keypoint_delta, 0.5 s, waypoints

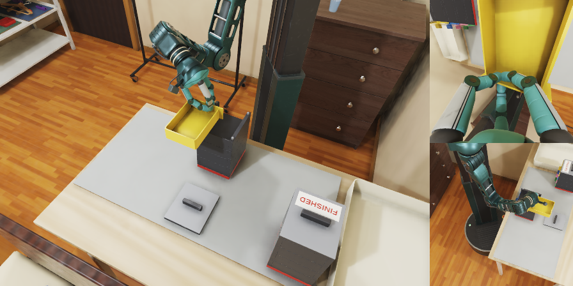R -10 612 680, 44 87 -25, -44 44 78, 0, tips 0 -6 151, 5 3 151, -10 6 152. Base. Camera 900, 1 76 66, 100 -1 0

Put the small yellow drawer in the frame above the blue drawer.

R589506584529472476513498507t500520487i474485477m528484478 B500500500
